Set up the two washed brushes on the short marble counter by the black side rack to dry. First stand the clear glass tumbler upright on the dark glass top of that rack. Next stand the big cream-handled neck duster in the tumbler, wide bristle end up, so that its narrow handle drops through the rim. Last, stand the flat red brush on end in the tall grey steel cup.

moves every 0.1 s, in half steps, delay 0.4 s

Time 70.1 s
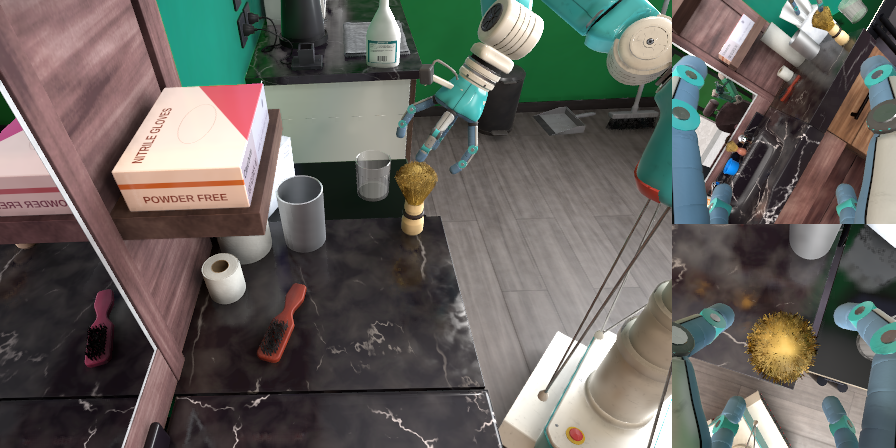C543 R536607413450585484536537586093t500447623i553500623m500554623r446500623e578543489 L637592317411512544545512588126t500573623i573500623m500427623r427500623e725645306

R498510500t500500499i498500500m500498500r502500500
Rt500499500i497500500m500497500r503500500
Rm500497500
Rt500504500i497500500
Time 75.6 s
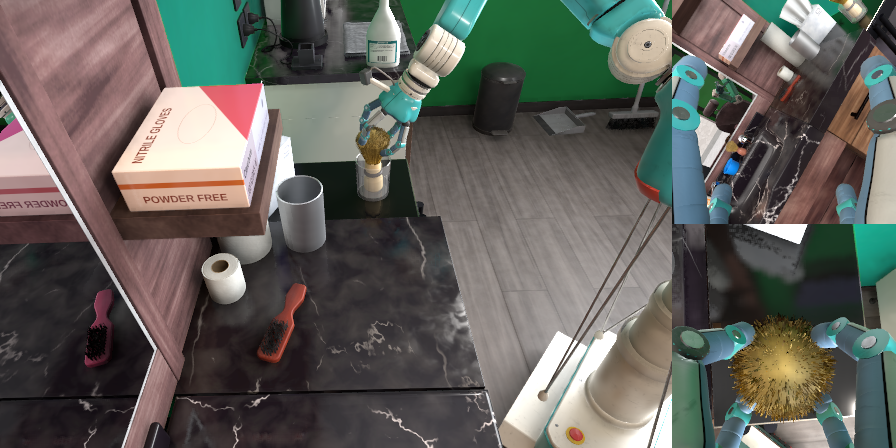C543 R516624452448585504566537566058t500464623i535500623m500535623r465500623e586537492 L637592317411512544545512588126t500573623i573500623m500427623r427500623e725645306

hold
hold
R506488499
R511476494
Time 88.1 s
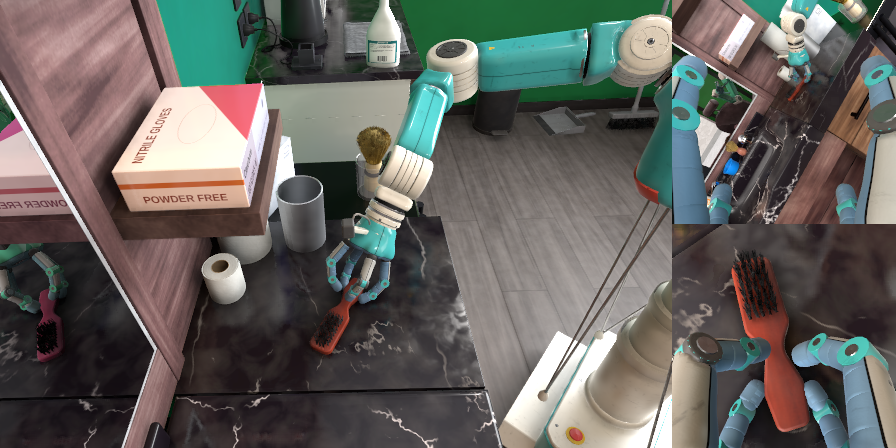C543 R499643369454574451484547587038t500478620i517500618m500529622r471500622e553592460 L637592317411512544545512588126t500573623i573500623m500427623r427500623e724645306

R500494498t500487503i517500504m500505501r495500500
R497492495t500485503i520500504m500508501r491500501
R497492495m500509501r491500501
hold
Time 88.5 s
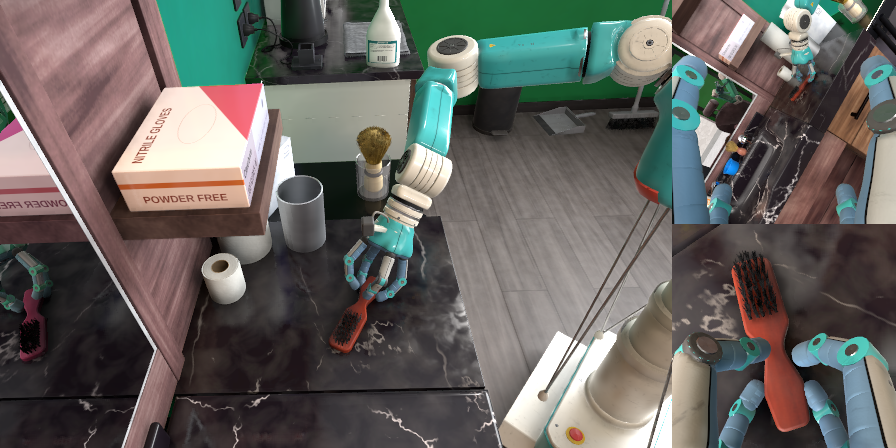C543 R507643370454574451484547587038t500478620i517500619m500529622r471500622e554592463 L637592317411512544545512588126t500573623i573500623m500427623r427500623e724645306

Rm500503500r497500500
Ri501500500r499500500
hold
R503492503t500492500i508500500m500508500r493500500
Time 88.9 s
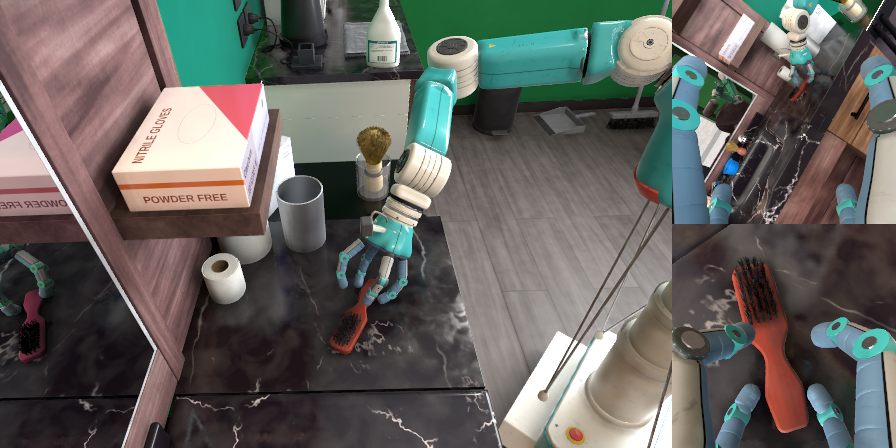C543 R506642369455574451484547587060t500463623i536500623m500537623r463500623e554592462 L637592317411512544545512588126t500573623i573500623m500427623r427500623e724645306

R506482507
R505462505500498500500
R503438497502496498500m500503500
R491428477503492497500
R474436446503486497500
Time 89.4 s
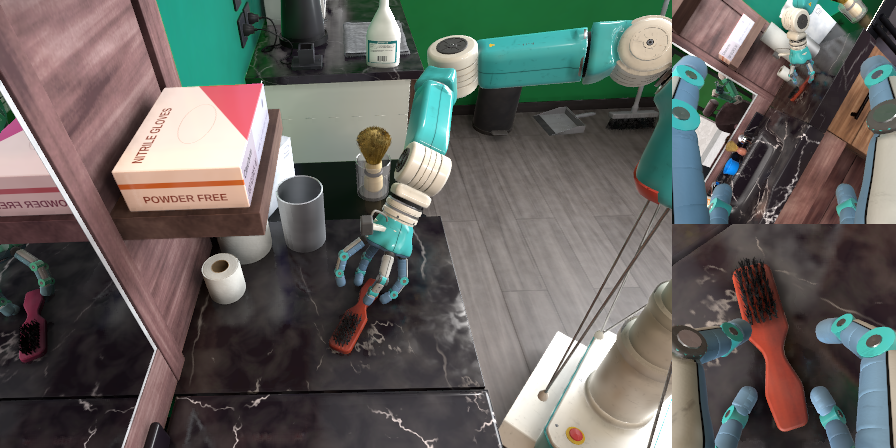C543 R506642369455574451484547587069t500459623i540500623m500541623r459500623e554591463 L637593317411512544545512588126t500573623i573500623m500427623r427500623e724645306

R461462424505480495500
R455496413509476492500
R460524419509476494500
R469540431507478496500
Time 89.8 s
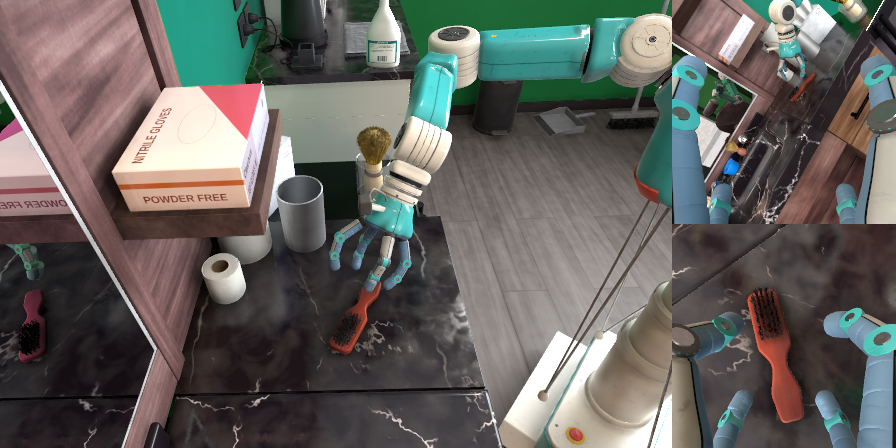C543 R505629366458576450480546587078t500455623i545500623m500546623r455500623e553586462 L637592317411512544545512588126t500573623i573500623m500427623r427500623e724645306

R477538452506484499500
R488528472504490499500
R493514487
hold
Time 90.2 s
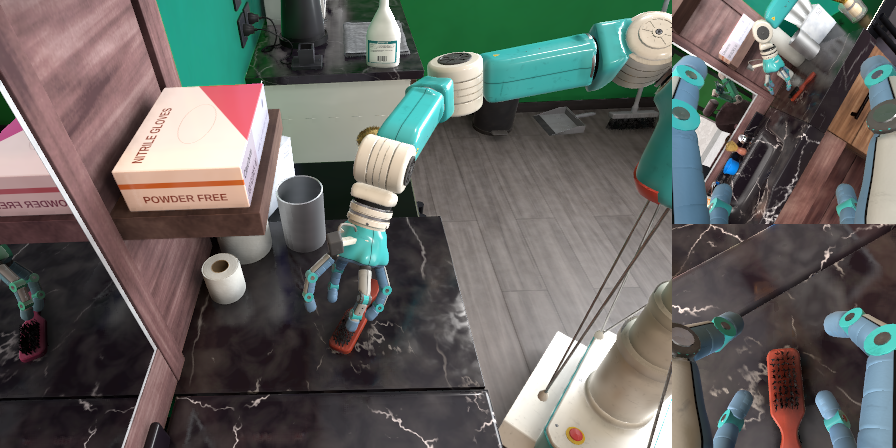C543 R497629350469580449470543585078t500455623i545500623m500546623r455500623e550589440 L637593317411512544545512588126t500573623i573500623m500427623r427500623e724645306

hold
hold
hold
R502498502500498500500i499500500r501500500
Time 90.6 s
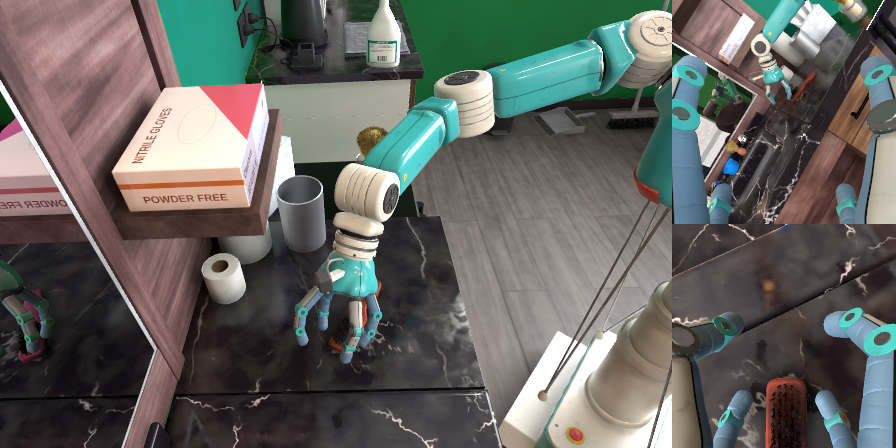C543 R494636342475582449463541583078t500455623i545500623m500546623r455500623e552592426 L637593317411512544545512588126t500573623i573500623m500427623r427500623e724645306

R502502502t500505499i494500499m500494499r506500499
R500504502500500500500t500502500i499500500m500498500r501500500
R500506502t500505499i494500499m500493499r506500499
R501506504t500499500i502500500m500501500r498500500
R501506504
